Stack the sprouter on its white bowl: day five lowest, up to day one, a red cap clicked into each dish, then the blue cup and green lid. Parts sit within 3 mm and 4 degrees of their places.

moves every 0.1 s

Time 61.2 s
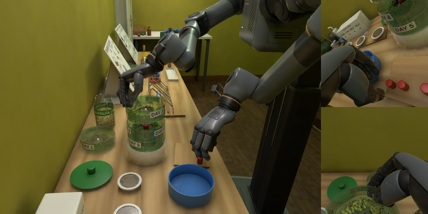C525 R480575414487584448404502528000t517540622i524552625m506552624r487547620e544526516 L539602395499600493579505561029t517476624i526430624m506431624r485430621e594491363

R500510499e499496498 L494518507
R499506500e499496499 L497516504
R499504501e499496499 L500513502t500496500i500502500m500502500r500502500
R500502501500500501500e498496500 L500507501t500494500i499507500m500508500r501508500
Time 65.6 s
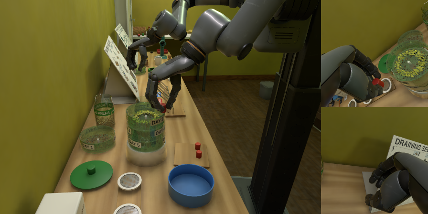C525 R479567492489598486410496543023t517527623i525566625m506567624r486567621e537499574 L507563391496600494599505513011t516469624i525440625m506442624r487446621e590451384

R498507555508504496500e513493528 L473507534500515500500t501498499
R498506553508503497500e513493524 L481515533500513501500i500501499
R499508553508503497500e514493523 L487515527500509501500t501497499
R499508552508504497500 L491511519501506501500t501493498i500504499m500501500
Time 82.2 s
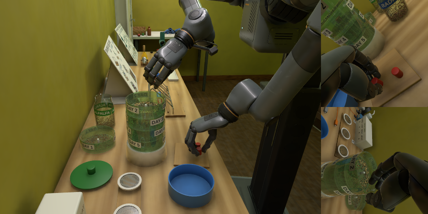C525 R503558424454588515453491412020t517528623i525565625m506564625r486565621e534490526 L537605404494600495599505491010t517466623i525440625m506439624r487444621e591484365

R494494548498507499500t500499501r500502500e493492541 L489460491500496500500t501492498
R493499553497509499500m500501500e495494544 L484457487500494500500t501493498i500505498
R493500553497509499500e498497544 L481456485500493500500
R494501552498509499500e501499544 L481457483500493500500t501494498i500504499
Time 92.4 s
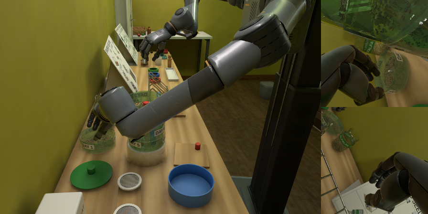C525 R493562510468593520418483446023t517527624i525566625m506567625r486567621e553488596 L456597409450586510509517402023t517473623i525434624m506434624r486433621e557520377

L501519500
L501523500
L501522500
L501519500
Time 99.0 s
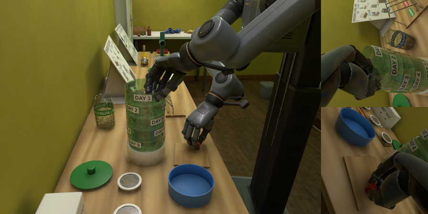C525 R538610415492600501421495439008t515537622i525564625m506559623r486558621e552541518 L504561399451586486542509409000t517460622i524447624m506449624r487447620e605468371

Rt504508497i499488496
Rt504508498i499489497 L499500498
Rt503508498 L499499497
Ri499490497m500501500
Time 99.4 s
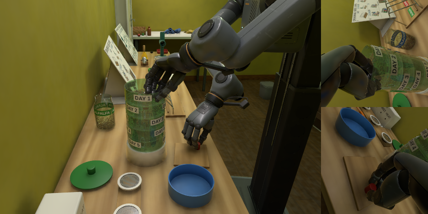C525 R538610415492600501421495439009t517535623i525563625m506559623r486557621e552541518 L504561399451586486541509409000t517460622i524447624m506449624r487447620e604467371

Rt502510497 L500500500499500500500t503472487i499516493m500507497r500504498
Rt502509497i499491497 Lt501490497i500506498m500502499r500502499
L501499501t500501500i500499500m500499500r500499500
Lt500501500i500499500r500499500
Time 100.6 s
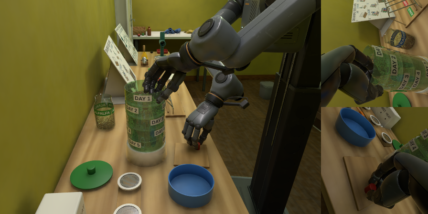C525 R538610415492600501421495439009t517535623i525563625m506559623r487557621e552541518 L504561399451586486541508409015t517469623i525438624m506438624r486438621e605467371

Rt502506498i499492497m500501500 L500498499
Rt502505499 L500497499
Ri499493498 L501495499
Rt502509498i499492498 L501487500
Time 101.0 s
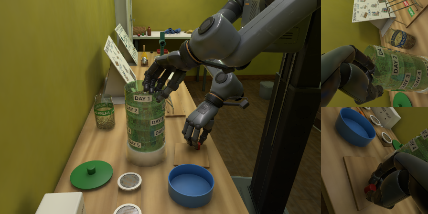C525 R538610415492600501421495439011t517534624i525562625m506560623r487557621e552541518 L504560398451586486541508409015t517469623i525438624m506438624r486437621e605466372

Rt502511497i499491498m500499500 L501478500t500504500i500496500m500495500r500496500
Rr500499500 L501476499501500499500e508487509
R500498500t502509497i499491497 L502478496501498499500
R500490500t502507498i499492497 L503487491505493498500
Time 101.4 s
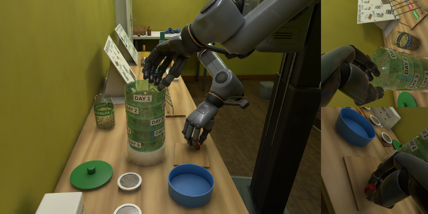C525 R538610415492600501421495439010t517535624i525563625m506559623r487556621e552541518 L504550397452587486543509410023t517473623i525434624m506433624r486434621e609461376

R499479500t502506499i499493498 L505497487509489496500
R497467499m500501500 L506504483511487495500
R494459499500499500500e484478503 L506508482511486495500
R491454499500498499500t501506498i499494498e476461501 L506511483511486495500
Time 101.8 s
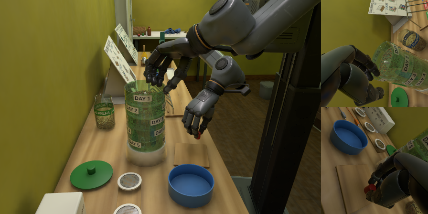C525 R536596415492600501421494439011t517534624i525562625m506560623r487556621e548536520 L507551391460591491560518422023t517473623i525434624m506433624r486434621e611460376

R490451499t501504499i500495499m500501501e474449498 L506513485511486495500
R489450498500498500500t501503499i500496499e477443497 L505514486511487496500
R489450498e482440498 L504515486511487496500
R490450499500498500500e488441497 L505516487510486495500
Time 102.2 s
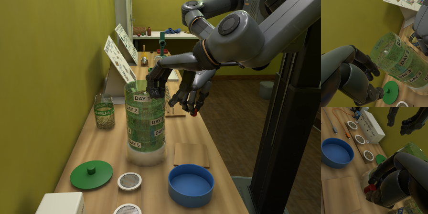C525 R531575414492600500423494437012t517533624i525563625m506561624r487556621e538512519 L509557385468595500576525440023t517473623i525434624m506433624r486434621e610463375

R490450499e493448499 L505517488510486495500
R489450499501498500500e496463503 L505517488510486495500
R488452498t500503499e497474505 L504517488511486495500
R479457497500498500500e499480504 L504517488511486495500
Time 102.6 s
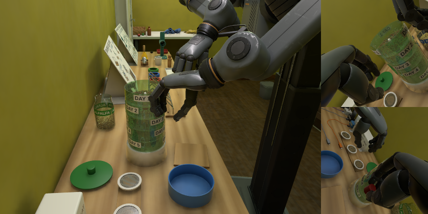C525 R527554414492600501425495435012t517533624i525562625m506561624r487556621e535495520 L512565380475596510588527462023t517473623i525434624m506433624r486434621e609466372

R469466496500498500500 L504517488510487496500
R459483496500498499500t501505499 L504518489510487496500
R453496494t502506499i500495499 L503518489511486495500
R454507494500498500500t502507498 L503519490511486495500
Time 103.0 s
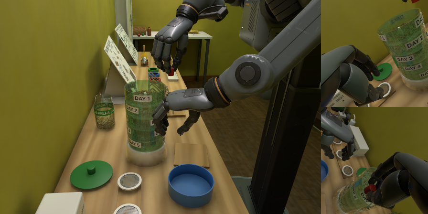C525 R510545412493600501426495433012t516533624i525562625m506561624r487556621e536492520 L514573375479595521596525485023t517473623i525434624m506433624r486434621e607470370

R459513495e504500490 L503518490510486495500
R468514497t501505499e505493490 L504519490510486495500
R478509498499499501500t501503499e504492493 L504519490510487496500
R490505499 L504518491511487496500
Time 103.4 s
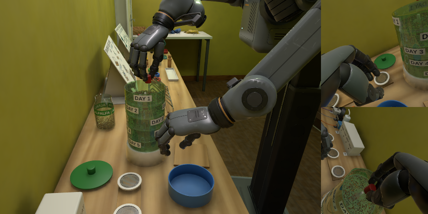C525 R496550410493600501428495431012t517534624i525563625m506561624r487556621e538491516 L515581371480593532598518509023t517473623i525434624m506433624r486434621e603474368

Ri500495498 L504519491511486495500
L504520492510486495500
R499500501t501506499 L503519491510487495500
Rt501509498i499494498m500499499 L503519491510487495500
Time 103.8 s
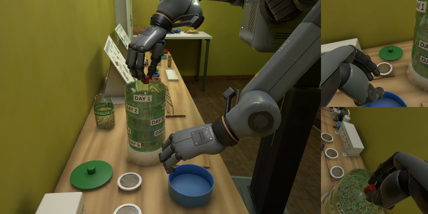C525 R495550410493600500428495431012t516533624i525562625m506561624r487556621e538491515 L517590368479588543595507532023t517473623i525434624m506433624r486434621e598477367

R500500500t502511497i499493498m500498499 L504518492509488496500
L502510496505493498500
Rt502509498
Rt502508498 L500499500
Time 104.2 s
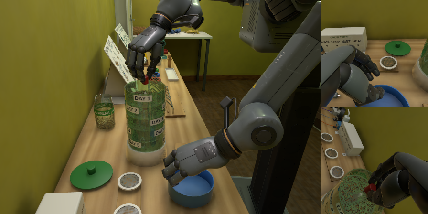C525 R495550410493600500428495431010t516535623i525563625m506559624r487556621e538491515 L517595366477585548591500542023t517473623i525434624m506433624r486434621e594479366

Rt502507498 L500499500500500500500
Rt502506498i499493498
Rm500501500
R500501500t502505499i499494498 L500501500
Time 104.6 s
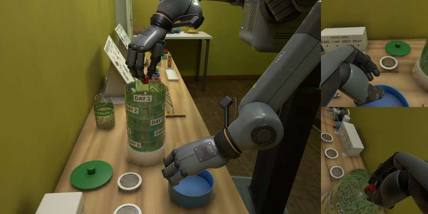C525 R495550410493600500428495431010t516534623i525562625m506559624r487556621e538491515 L517595365477585548591500543023t517473623i525434624m506433624r486434621e594479366

R501507500t502506499i499493498e501497498 L496506499
R501514500t502508498i499492498m500499500e502496497 L492512497
R500514500t502509498e501500496 L491516496
R499512500e501501497 L492519496
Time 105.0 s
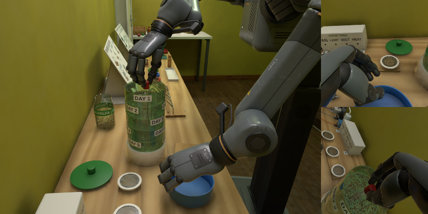C525 R495555410493600500428495431010t517534624i525562625m506559624r487556621e538490514 L515599364477585548591500542023t517473623i525434624m506433624r486434621e589482365

R500510500t502507498i499493498e501503499 L495519498
R501509500t501505498i499494498m500501500 L498518500
R501507501t501504499i500495498 L500514500e486510500
R501507501t501503499 L500511500
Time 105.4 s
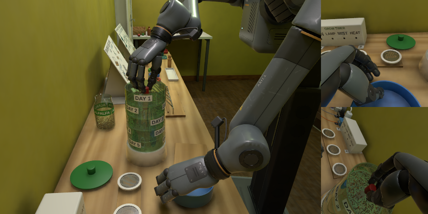C525 R495559410493600500428495431011t516533624i525562625m506560624r487556621e538492514 L513607364477585548591500542023t517473623i525434624m506433624r486434621e583488365

R500505500t501506499
Rt502510498i499493498m500499500 L500502500
Rt502512497i499492498
Rt502508498i499494499 Lt500498500i500502500m500502500r500502500
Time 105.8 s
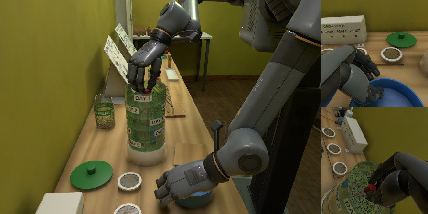C525 R495560410493600500428495431010t516534624i525563625m506560624r487556621e538492513 L513609364477585548591500542023t517473623i525434624m506433624r486434621e581489365

Rt501502499i500497499 Lt500496500i500504500m500504500r500504500
R500500501t500498500i500500499m500501500r500501500
Rt500497500i500501499m500502500r500502500 Lt500497500i500504500m500504500r500504500
Rt500497500i500502500m500503500r500503500 Lt500497500i500504500m500504500r500504500
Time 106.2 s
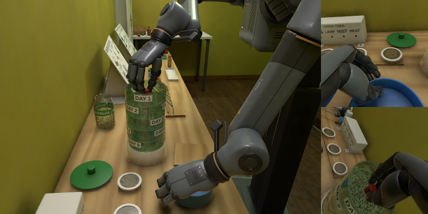C525 R495560410493600500428495431012t516533624i525563625m506560624r487556621e538492513 L513609364477585548591500542016t517470623i525437624m506437624r486437621e581489365

Rt500497500i500502500m500504500r500503500 Li500504500m500504500r500504500
Ri500502500m500501500 Lt500497500i500504500m500504500r500504500
Rt500498500i500499500m500501500r499506500 Lt500497500i500505500m500504500r500504500
Rt501499500i500499500m500501501 Li500505500m500504500r500504500
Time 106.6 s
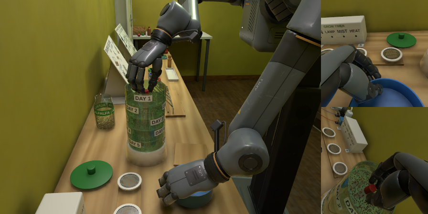C525 R495560410493600500428495431018t516529624i525565625m506563624r486560621e538492513 L513609364477585548591500542008t517466623i524442625m506442624r486442621e581489365

Lt500497500i500505500m500504500r500504500
Rr500502500 Lt500497501i500505500m500504501r500504500
Lt500497501m500504501r500504500
Lt500496500m500503500
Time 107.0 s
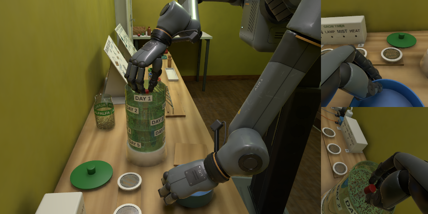C525 R495560410493600500428495431019t517529624i525564625m506564625r486564621e538492513 L513609364477585548591500542000t517464624i524448625m506447625r487447621e581489365

R500499500 Lt500498499m500501499r500503500
R500497500 Lt501484494i499510496m500505497r500504500
R500492499 Lt504470486i499518491m500509495
R501488499t500504500i500497500m500497500r500498500 Lt506461478i498524487m500512493
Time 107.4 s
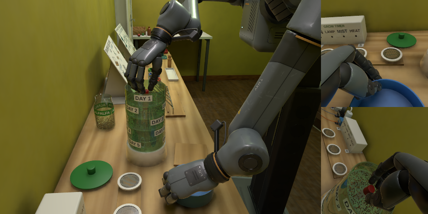C525 R495559410493600500428495431019t517529624i525564625m506564625r486565621e538492513 L513609364477585548591500542000t516461623i524449625m506448624r487451621e581489365

R501490499t500506500i500495500m500495500r500495500 Lr500506497
Rm500495500 Lm500512493r501507497
R500499500t500505500i500495500m500495500r500495500 Li498524487
Rt500505500i500495500m500495500r500495500 Lm500512494r500505498
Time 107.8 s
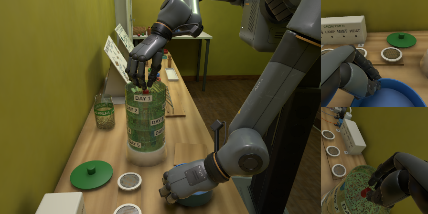C525 R495556409493600500428495431008t517535624i525559625m506559625r486560621e538490513 L513609364477585548591500542000t516460623i524449625m506449624r487453621e581489365

Rt500505500i500495500m500495500r500495500
Rt500505500i499495500m500494500r500495500
Rt500502500i500497500m500499500r500495500
R500502501t501511496i499493497m500497498
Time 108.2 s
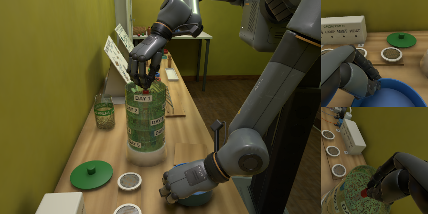C525 R495556409493600500428495431000t517540624i524554625m506553625r487554621e538490513 L513609364477585548591500542000t516460623i524449625m506449624r487453621e581489365

R500506501t503525489i499486494m500493496
R500508500t506536479i498479489m500488494
R500508500t505529485i499482492m500491496
R500512501t507535479i498478489m500489495
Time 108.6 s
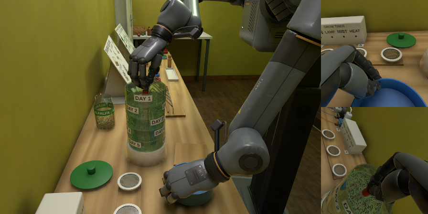C525 R495558409492600500428494431000t516546622i524552624m506551624r487552621e538492513 L514608364477585548591500542000t516460623i524449625m506449624r487453621e581489365

R499514501 Lt508463479r500505497
R498515501i498478488
hold
hold
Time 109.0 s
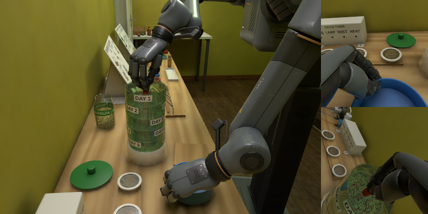C525 R495558409492600499428493431000t515546622i524552624m506551624r487552621e538492513 L514608364477585548591501542000t516460623i524449625m506449624r487453620e581489365

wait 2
L497502499
L496503498
L496503498
hold
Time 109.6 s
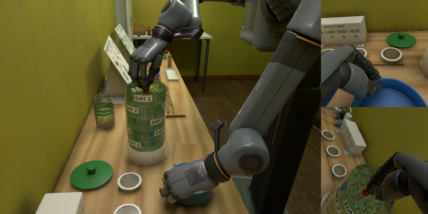C525 R495558409492600499428493431000t515546622i524552624m506551624r487552621e538492513 L513609364477585548591501542000t516460623i524449625m506449624r487453620e580490365

hold
L498500499
R498510501t506529483i499482490m500492495r500501500 L498491499
R499505500t504515493i499490496m500497498r500502500 L497480500t509463479i498525486m500511494r500504498
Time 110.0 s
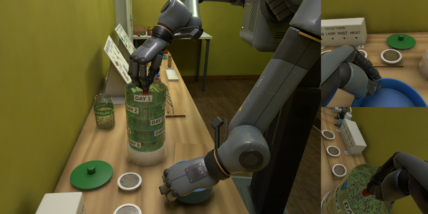C525 R495558409492600499428494431000t515546622i524552624m506551624r487552621e538492514 L513606364477585548590501543000t516460623i524449625m506449624r487453620e582488365

R499500500t502493501i501505500m500508500r499508500 L496468502
R500495500t501492502i500504501m500504501r500503500 L495459506500502499500
R500486500t501488502i501508501m500509501r499507500 L494452508500503500500
R501477503500501500500t500485501i501512500m500511500r499510500 L493450510501503500500
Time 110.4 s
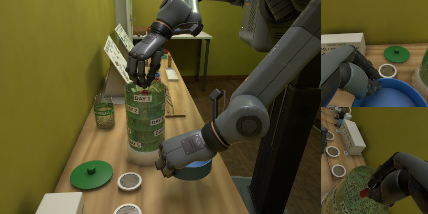C525 R495554409493600500428495431005t517537624i524558625m506558625r486558621e538491514 L510587366479585548592500540000t517460623i524449625m506449624r487453620e594479366

R501477514498504500500i501510500m500510500e495482517 L493449510
R500483528496508500500 L494451510500502500500
R498491543495512499500 L492450512500503500500
R499498552493514498500 L491450513501504500500
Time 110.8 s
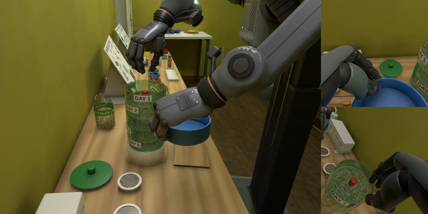C525 R495548420493600496421492440022t516528623i525566625m506566624r486567621e535484526 L508568369480585548593501538000t517460623i524449625m506449624r487453620e605469370

R499501554493514498500 L492451512501503500500
R499501554493515499500e496499551 L493452512501503500500
R500501553493515499500e500500549 L490454514501503500500
R501503553493515498500e503505548 L487458518501503499500
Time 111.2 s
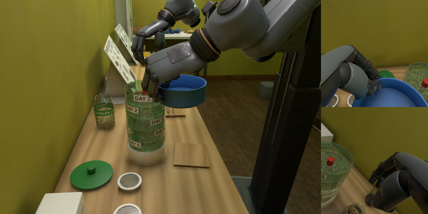C525 R495548446492598485408487463023t516527623i525566625m506566625r486567621e532484550 L503544376482585549594500533000t517460623i524449625m506449624r487453620e606456378

R500505553494515498500e506508547 L479470527501503499500
R499506554494515498500e510506546 L472483535501503500500
R499508554493515498500e514508547 L469495539501503501500
R499509552493515498500e516511543 L469503539500502500500
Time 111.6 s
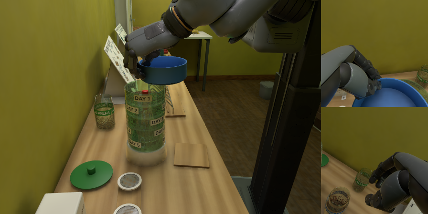C525 R494550469490597476402486486023t516527623i525566625m506566625r486567621e537488571 L491539392485585551596500529000t517460623i524449625m506449624r487453620e600454380

R500510552493516498500e519511543 L470509537500502500500
R500512553493516499500e522511541 L473511533500502501500
R500515551493515499500e524512538 L480511525
R500515550493515499500e526510536 L486508517500501501500
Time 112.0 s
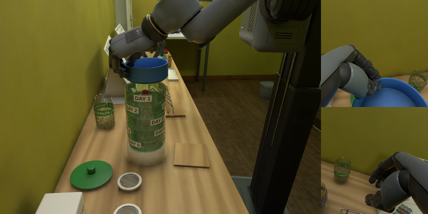C525 R494555491485594468401488511023t516527623i525566625m506566625r486567621e546493589 L481543405486585551597500526000t517460623i524449625m506449624r487454620e590459376

R501515547494514499500 L493504509
R501514543495513499500
R500512534495510499500
R500509525496507499500
